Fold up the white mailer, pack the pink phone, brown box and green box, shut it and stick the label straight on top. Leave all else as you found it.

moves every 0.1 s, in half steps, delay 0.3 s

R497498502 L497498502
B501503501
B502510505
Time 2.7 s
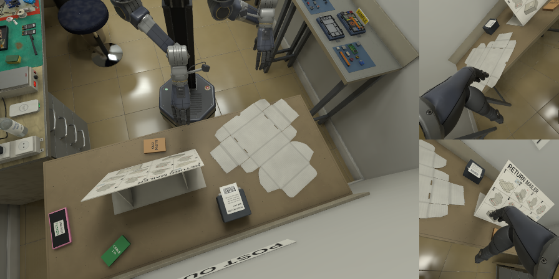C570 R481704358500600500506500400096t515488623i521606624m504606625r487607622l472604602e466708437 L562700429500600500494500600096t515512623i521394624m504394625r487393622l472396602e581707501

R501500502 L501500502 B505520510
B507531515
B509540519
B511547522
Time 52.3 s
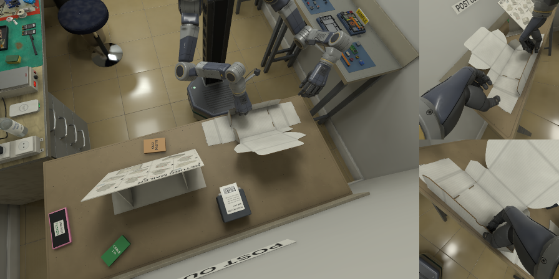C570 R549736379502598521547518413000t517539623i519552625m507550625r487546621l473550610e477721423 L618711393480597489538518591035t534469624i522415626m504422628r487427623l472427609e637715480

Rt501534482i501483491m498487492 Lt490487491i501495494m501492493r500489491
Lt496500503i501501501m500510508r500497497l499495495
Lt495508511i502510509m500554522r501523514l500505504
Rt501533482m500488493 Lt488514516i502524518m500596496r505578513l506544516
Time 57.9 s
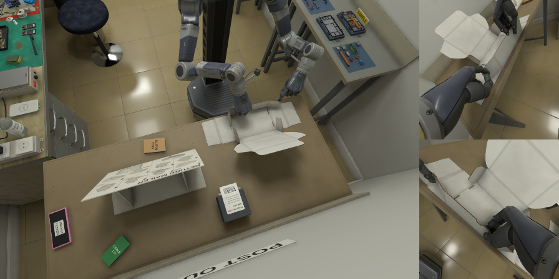C570 R549736379502598521546518413000t516539623i520552624m505550625r487546621l473550610e477720423 L606739402487599493541512591000t533422594i529391621m505459564r490463558l478462554e623734492

L436482477515520490500
L433484502515522490500i500497499
L439490524511520491500i501497499
L464494522506512494500
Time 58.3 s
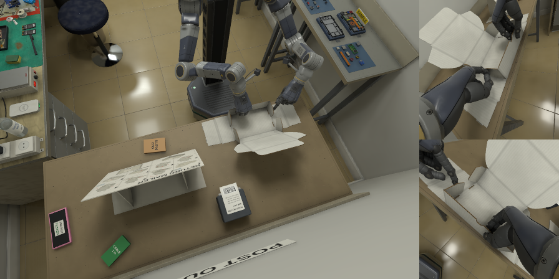C570 R549736379501598521546518413000t516539623i520552624m505550625r487546621l473550610e477720423 L598736391492600504549500587000t533422594i528392622m505459564r490463558l478462554e626724476

L488498507502504499500
L500500500
hold
Li501500500
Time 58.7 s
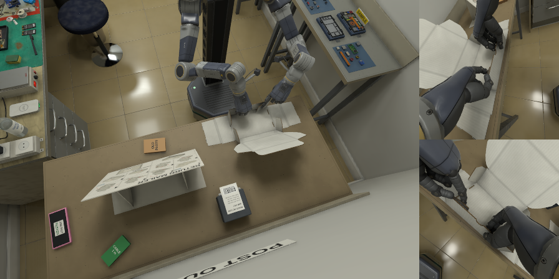C570 R549736380502598521547518413000t516539623i520552624m505550625r487546621l473550610e477721423 L586734394500599513560489580000t533422594i528389621m505459564r490463558l478462554e624719469

hold
hold
Li501501500
L500498500
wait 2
Rt496532483m500488493 Li500501501
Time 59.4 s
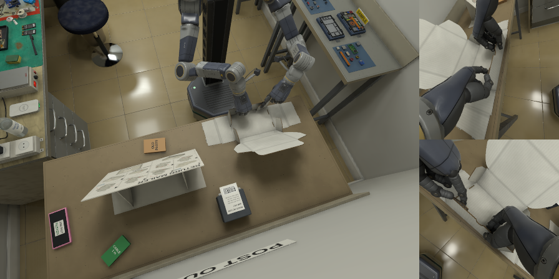C570 R549736379502598521546518413000t516539623i520552624m505550625r487546621l473550610e477721423 L586734393499599513560490580000t533422594i529389621m505459564r490463558l478462554e624719469

L504482500493498504500e510498508
Rm501490494 L512450500481496514500
R497514502m503492496 L512450500467498523500
R497512502 L504484500457502529500
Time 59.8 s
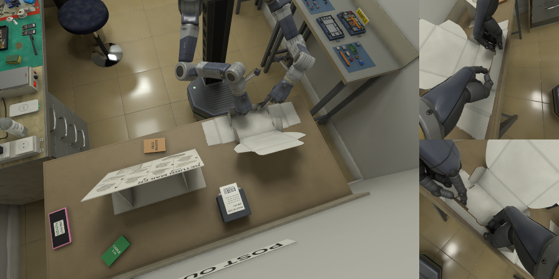C570 R550736380502598521547518413000t515539623i520552624m503550625r487546621l473550610e477721423 L587733393499599513559490580000t533422594i529390621m505459564r490463558l478462554e624719469

R498506504t496532483m500488493r501497499 L498514501452504533500
R495498508501502502500 L497526502452506533500
R492494517 L495526503456504528500
R488496529500504500500m502490494 L495520503466502521500
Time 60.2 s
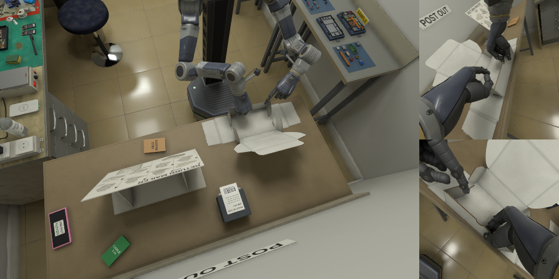C570 R549736380501598521546518413000t515539623i520553624m505550625r487546621l473550610e477720423 L588727392480597486558523578000t533422594i529390622m505459564r490463558l478462554e624725477

R485498536500504500500 L497512502480502513500
R487500536500504500500m501488494r501496498
R487502536503504501500m498485491
R487500536503504501500i499483491m498484490
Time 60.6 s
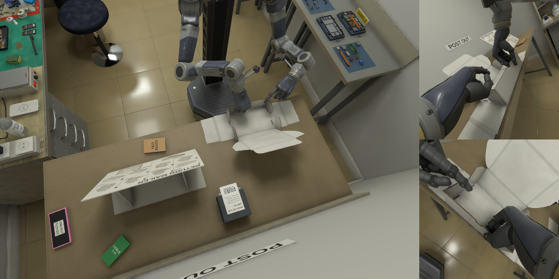C570 R548735384502598521544518412000t515539623i520553625m506551625r487547622l473550610e476722424 L586731391463584460553554565000t533422594i529390622m505459564r490463558l478462554e613739492

R491502527502504499500
R496506509i499484492m500487493 L498500504
R500506500t497533482i497488494m501491495
R499504498501500502500i499485492m502492496
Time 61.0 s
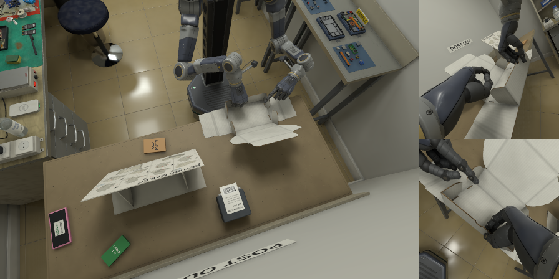C570 R545735391502598521542518411000t514539623i522552624m504550625r487547622l473550610e474725427 L586731391462583459552556564000t533422594i529390622m505459564r490463558l478462554e612740493

Rt500533483i501481490r502495497
Ri499483492
Ri499485493m501490495r501494497
Ri498487494m501489494r501495497
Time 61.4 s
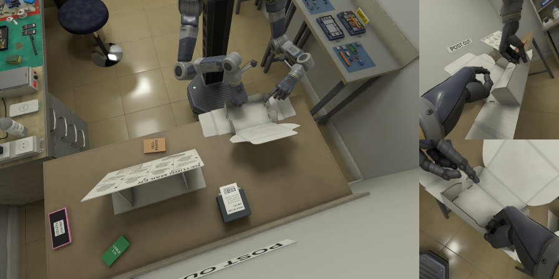C570 R545736392502598521541518411000t513539623i521552624m503550625r487548622l473550610e474726428 L586731391462583459552556564000t533422594i529390622m505459564r490463558l478462554e612740493

Ri496490495m501490495
Ri495491496m501491495
Rt499534482i496488495m501490495 L497498502
Ri497486494m502491495
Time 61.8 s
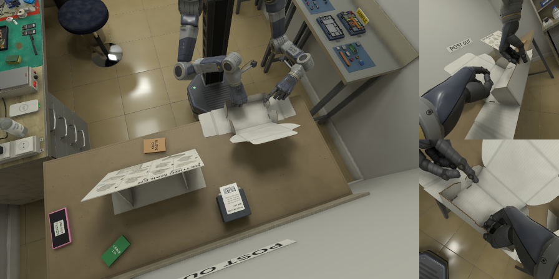C570 R545736391502598521541519411000t514538624i524552624m504550625r488547621l473550610e474726428 L586731391462583460552556564000t533422594i529390622m505459564r490463558l478462554e612740493

Ri497485493m501490494 L498500501
Rm500488493
Li500499499
Rt501533483i499483492m502490495 Lt503499501i501493497m500502507r500500501
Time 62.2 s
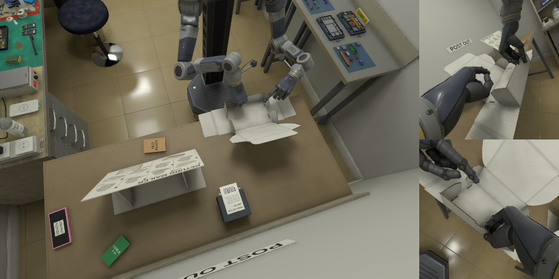C570 R545735391502598521541519411000t514539624i523552625m505551625r488548621l473550610e474726428 L586731391462583459552556564000t533422594i529390622m505459564r490463558l478462554e612740493

Ri500483491m503492496r501496498 Lt513497503i503481489m500496535r500502520l501503505
Ri499484492m502490495 Lt526494499i504475483m500455561r497478554l497495533
Ri498486493m500488493 Lt529492492i503476480m500396537r491423555l484458550
Rt501533482i500483492 Lt520493489i502484485m501396499r488394515l479418526
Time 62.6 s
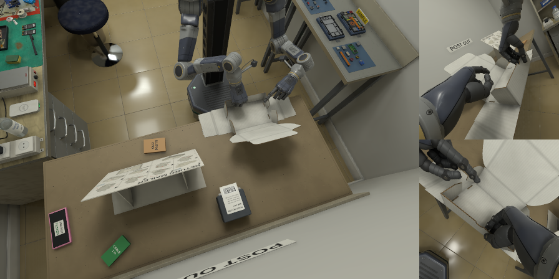C570 R545735391502598521541519411000t514539624i522552624m505550625r488548621l473550610e474726428 L586731391462583459552556564000t535422595i530385620m505461569r490463560l478462554e612740493

Lt510494490i501490489r491419483l476424495
Ri498486493m502491495r500496498 Lt503498497m500479482r496466478l484462481
Ri499484492m502492496 Lt501500499m500490490r498488487l495488487
Lt500501501m500494493l497494492
